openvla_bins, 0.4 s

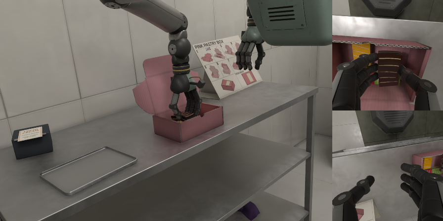R 331 -175 1209, -4 98 19, -79 8 -60, 53, tips 0 -36 145, 23 35 147, 0 35 146, -23 34 147. L 67 12 1108, 10 95 28, -76 25 -59, 34, tips 0 27 145, 23 -26 147, 0 -25 147, -23 -24 147. Base. Camera 1214, -10 -95 -29

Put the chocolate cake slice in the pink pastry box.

128 128 128 128 128 128 109 128 128 128 128 128 128 128 128 128 128 128 128 131 159 137 128 128 128 64 128 128 128 128 128 128 128 128 128 128 128 128 128 128 128
